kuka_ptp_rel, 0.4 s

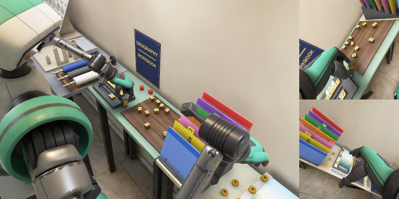R joints -7 64 53 120 75 -97 8, 380 -459 1092, 0 0 -100, 100 0 0, 96, tips 15 -12 123, 21 106 124, 4 106 125, -13 107 122, -28 104 102. L joints 84 66 -96 132 46 -55 52, 420 131 882, -1 0 -100, -90 44 1, 6, tips 15 -31 124, 15 -61 125, 7 -45 63, -10 -42 56, -22 -42 51. Torso joints 255. Base. Camera 24 -621 1585, 44 63 -64, 82 -58 0

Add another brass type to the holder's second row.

L: PTP_REL {A1 -3.65, A2 15.34, A3 1.48, A4 4.08, A5 -5.41, A6 -1.23, A7 9.60}
L: GRIP(0.0)
